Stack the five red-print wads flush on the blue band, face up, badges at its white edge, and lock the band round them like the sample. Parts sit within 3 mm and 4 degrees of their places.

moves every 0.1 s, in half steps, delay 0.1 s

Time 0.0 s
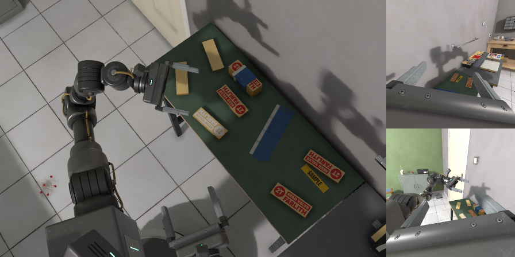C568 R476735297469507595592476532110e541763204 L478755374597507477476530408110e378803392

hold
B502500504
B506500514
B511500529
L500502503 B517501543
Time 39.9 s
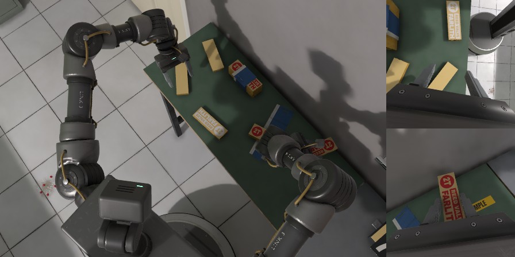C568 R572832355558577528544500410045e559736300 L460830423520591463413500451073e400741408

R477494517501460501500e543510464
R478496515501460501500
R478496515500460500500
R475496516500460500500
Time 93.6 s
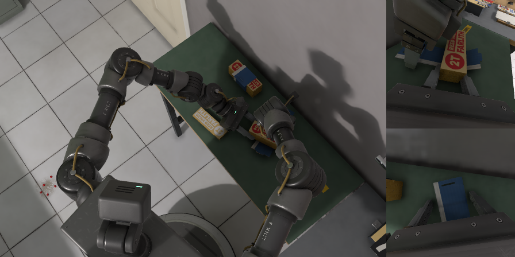C568 R548849391519593532586500449088e546757315 L527847377573552457449501414045e421776408

hold
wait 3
R500502500500500500496
R500498500
R500494500
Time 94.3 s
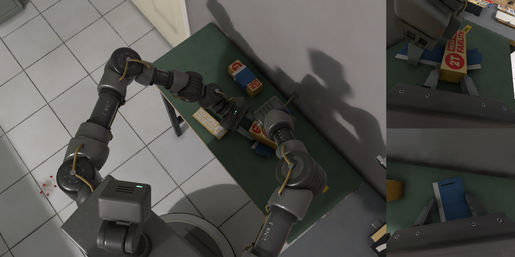C568 R548849391519593532586500449069e546757315 L527847377573552457449501414045e421776408

R500490500
R500488500
R499488499
R499486499
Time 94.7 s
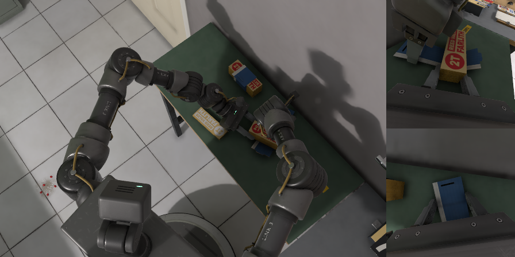C568 R548847391520593532586500449069e546755314 L527847377573552457449500414045e421776408

R499484499
R497484497501500499500
R497482495508500497500
R495480493516500491500
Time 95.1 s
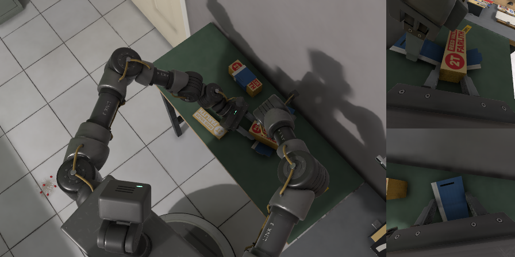C568 R548843390521592534586500449070e548753313 L527847377574552457449500414045e421776408

R495478490526500486500
R494480489533500481500
R494482489533500481500
R495490493522500487500
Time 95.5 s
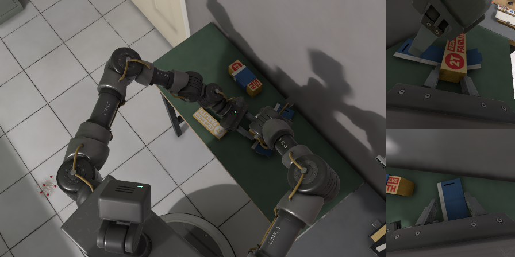C568 R546839388531580552586500449066e553749309 L527847377573552457449501414045e421776408

hold
hold
hold
R500500500500500500500 L500500500500500500500
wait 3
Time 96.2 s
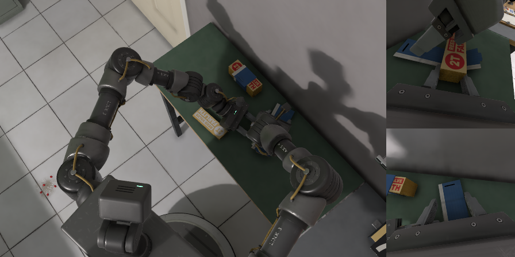C568 R546839388533577555586500449066e553749309 L527847377573553457449501414045e421776408

hold
R500500500500500500523
hold
hold
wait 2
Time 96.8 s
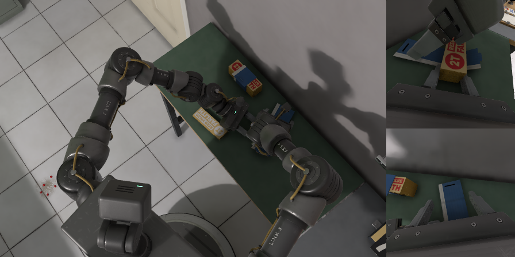C568 R546839388533577555586500449089e553749309 L527847377573553457449501414045e421776408

hold
R500502500499500501500
R501506501493500505500
R503514503486500506500
R505522507478500513500
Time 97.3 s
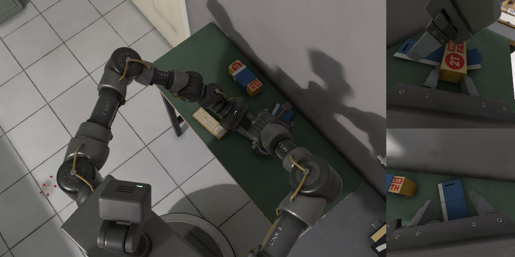C568 R547840388531580551586500449089e553750309 L527847377573553457449501414045e421776408

R505528510473500516500
R505530510471500517500
R503530508477498514500
R505524507484498509500
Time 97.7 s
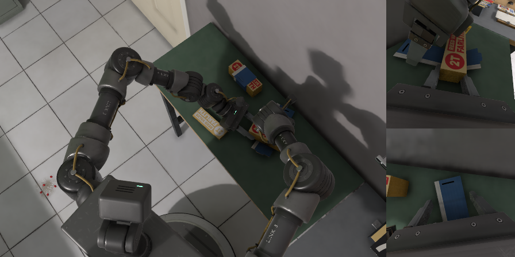C568 R548846390521591536586500449089e549755313 L527847377573553457449501414045e421776408

R504520504490500505500
R502514504
R502510504
hold
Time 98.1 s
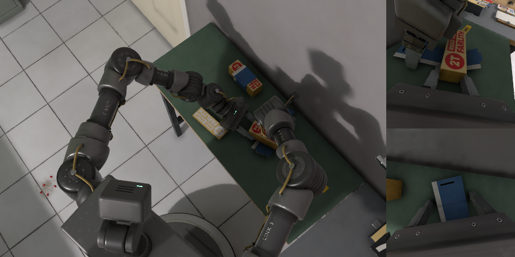C568 R548849391519593532586500449088e546757315 L527846377573553457449501414045e421776408

hold
R501504501500500500479
hold
hold
hold
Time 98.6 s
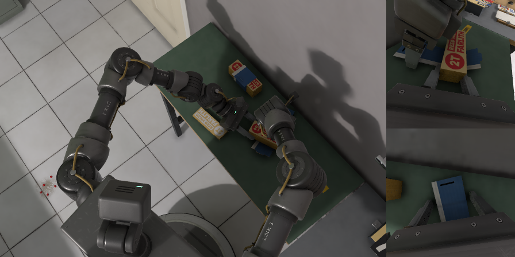C568 R548849391519593532586500449074e546758315 L527846377573553457449501414045e421776408

hold
R503504500500500500496
hold
R503502500 L501502501
R503496500
R503492500
R501490501 L500504500
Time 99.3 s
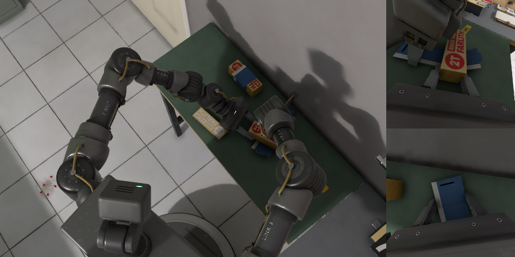C568 R548848391519593532586500449069e546757315 L527847377573552457449501414045e421776408

R500488500
R500486500
R500486497
R500484497501500499500
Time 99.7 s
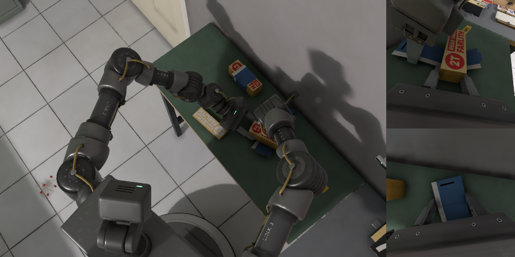C568 R548846391519593532586500449069e547755314 L527847377574552457449501414045e421777408

R500482497505500497500
R500480494511500494500
R498478493521500489500
R497476492529500483500
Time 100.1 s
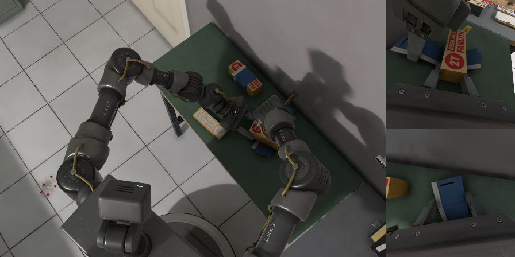C568 R547843390522590537586500449069e550752312 L527847378574552457449501414045e421777408

R494476489534500480500
R492478488536500481500e519486485
R491482486533498481500e509492492
R491482486533498481500e503496497
